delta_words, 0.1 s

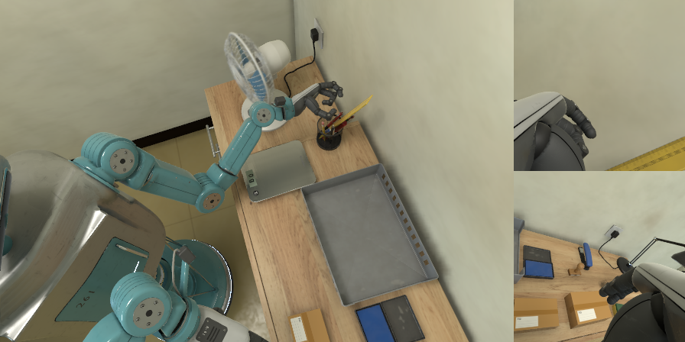R -127 658 -11, 0 100 0, 87 0 -49, 96, tips 15 -12 123, 21 106 124, 4 106 125. L 127 786 556, 91 10 -40, -39 -6 -92, 29, tips 16 -17 107, 16 -77 108, 6 -44 73. Camera 996, -12 90 42, 99 14 0

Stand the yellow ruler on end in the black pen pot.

R right 0 L left 24 up 5 away 10 open 7t499506506i499495506m500500501
